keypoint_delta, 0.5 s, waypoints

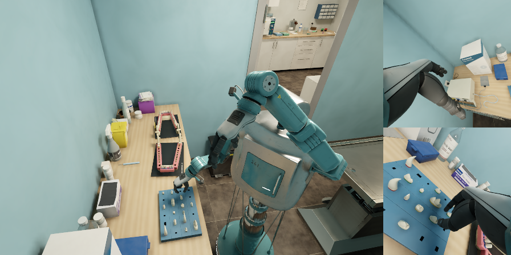R -68 1017 765, 0 100 1, -99 0 -16, 12, tips 15 28 124, 15 66 125, 6 43 74. L 94 415 446, -5 100 -5, 68 8 73, 96, tips 15 12 123, 21 -106 124, 4 -106 125. Base. Camera 1108, 0 58 81, 100 1 0

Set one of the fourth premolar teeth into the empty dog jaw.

R500553500495499499504499500t500502500i500500500m500501500 L500500500 B500500500
